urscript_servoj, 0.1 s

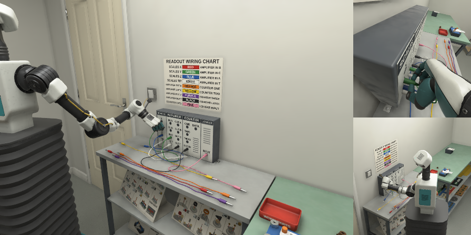R joints 25 23 71 -23 -87 117, 500 -544 131, 40 -21 -89, -45 -89 0, 3, tips 17 34 107, 18 58 108, 7 45 62, -11 43 55, -22 42 50. Torso joints 421. Base. Camera -756 -965 595, 93 23 -28, 23 -97 -2
servoj([0.4316, 0.3976, 1.2474, -0.4019, -1.5207, 2.0449])
rq_move(247)
set_thumb([0.017, 0.034, 0.107])
set_index([0.018, 0.058, 0.108])
set_middle([0.007, 0.045, 0.062])
set_ring([-0.011, 0.043, 0.055])
set_little([-0.022, 0.042, 0.050])
set_torso([0.421])
set_base([0.000, 0.000, 0.0000])

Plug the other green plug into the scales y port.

servoj([0.4216, 0.4019, 1.2746, -0.3963, -1.5394, 2.0399])
rq_move(231)
set_thumb([0.017, 0.028, 0.108])
set_index([0.018, 0.064, 0.108])
set_middle([0.007, 0.044, 0.063])
set_ring([-0.010, 0.043, 0.056])
set_base([0.000, 0.000, -0.0001])
